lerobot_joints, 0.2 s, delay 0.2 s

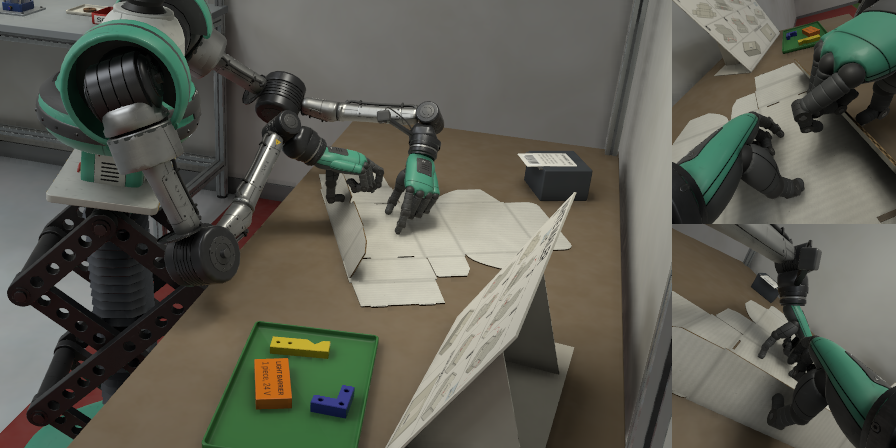R joints 27 12 -59 118 -21 -86 54, 438 54 59, 30 4 -95, 95 8 30, 31, tips 17 14 107, 16 78 108, 6 43 75, -10 40 66, -22 39 60. L joints 57 15 -39 58 79 -91 -51, 515 52 16, -36 -4 -93, -11 99 1, 48, tips 17 -4 124, 16 -90 125, 6 -44 71, -10 -40 63, -21 -39 57. Torso joints 241. Base. Camera 294 -1463 748, 6 90 -44, 100 -5 4
{"right_j1.pos": 27.3, "right_j2.pos": 11.8, "right_j3.pos": -58.7, "right_j4.pos": 118.1, "right_j5.pos": -20.8, "right_j6.pos": -85.9, "right_j7.pos": 54.2, "right_grip.pos": 33, "right_thumb_x.pos": 17.1, "right_thumb_y.pos": 14.2, "right_thumb_z.pos": 107.4, "right_index_x.pos": 15.9, "right_index_y.pos": 78.0, "right_index_z.pos": 107.5, "right_middle_x.pos": 6.4, "right_middle_y.pos": 43.3, "right_middle_z.pos": 74.7, "right_ring_x.pos": -10.1, "right_ring_y.pos": 40.2, "right_ring_z.pos": 65.9, "right_little_x.pos": -21.7, "right_little_y.pos": 39.1, "right_little_z.pos": 59.7, "left_j1.pos": 56.8, "left_j2.pos": 14.6, "left_j3.pos": -39.4, "left_j4.pos": 58.2, "left_j5.pos": 79.4, "left_j6.pos": -91.1, "left_j7.pos": -51.0, "left_grip.pos": 50, "left_thumb_x.pos": 16.9, "left_thumb_y.pos": -4.3, "left_thumb_z.pos": 124.0, "left_index_x.pos": 16.1, "left_index_y.pos": -90.3, "left_index_z.pos": 124.8, "left_middle_x.pos": 6.1, "left_middle_y.pos": -43.7, "left_middle_z.pos": 70.8, "left_ring_x.pos": -9.7, "left_ring_y.pos": -40.3, "left_ring_z.pos": 63.2, "left_little_x.pos": -21.3, "left_little_y.pos": -39.2, "left_little_z.pos": 57.1, "t1.pos": 240.8, "forward.pos": 0.0, "left.pos": 0.0, "turn_left.pos": 0.0}

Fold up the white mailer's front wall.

{"right_j1.pos": 25.2, "right_j2.pos": 9.7, "right_j3.pos": -56.7, "right_j4.pos": 122.0, "right_j5.pos": -14.2, "right_j6.pos": -95.8, "right_j7.pos": 49.9, "right_grip.pos": 33, "right_thumb_x.pos": 16.2, "right_thumb_y.pos": 14.0, "right_thumb_z.pos": 107.5, "right_index_x.pos": 15.5, "right_index_y.pos": 78.1, "right_index_z.pos": 107.5, "right_middle_x.pos": 6.4, "right_middle_y.pos": 43.3, "right_middle_z.pos": 74.8, "right_ring_x.pos": -10.2, "right_ring_y.pos": 40.8, "right_ring_z.pos": 66.0, "right_little_x.pos": -21.5, "right_little_y.pos": 39.2, "right_little_z.pos": 59.8, "left_j1.pos": 56.2, "left_j2.pos": 14.1, "left_j3.pos": -40.2, "left_j4.pos": 56.5, "left_j5.pos": 78.5, "left_j6.pos": -90.5, "left_j7.pos": -51.7, "left_grip.pos": 47, "left_thumb_x.pos": 15.2, "left_thumb_y.pos": -5.9, "left_thumb_z.pos": 124.2, "left_index_x.pos": 15.1, "left_index_y.pos": -88.0, "left_index_z.pos": 125.3, "left_middle_x.pos": 6.1, "left_middle_y.pos": -43.7, "left_middle_z.pos": 71.4, "left_ring_x.pos": -9.7, "left_ring_y.pos": -40.3, "left_ring_z.pos": 64.1, "left_little_x.pos": -21.2, "left_little_y.pos": -39.3, "left_little_z.pos": 57.6, "t1.pos": 240.1, "forward.pos": -0.2, "left.pos": 0.0, "turn_left.pos": 0.0}
